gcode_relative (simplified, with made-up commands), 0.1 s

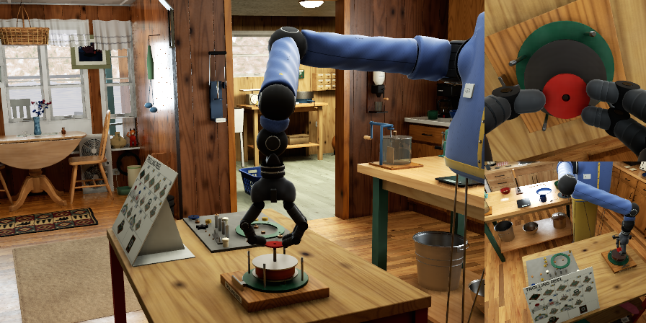R 761 107 961, -1 0 -100, -98 17 1, 39, tips 0 -32 158, 15 30 160, -15 29 160. Base. Camera 1014 1394 1396, -13 -98 -17, -99 14 -3

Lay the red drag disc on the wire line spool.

G91 G1 X-0.8 Y0.0 Z-0.7 A0.0 B0.0 C0.0 S24.0
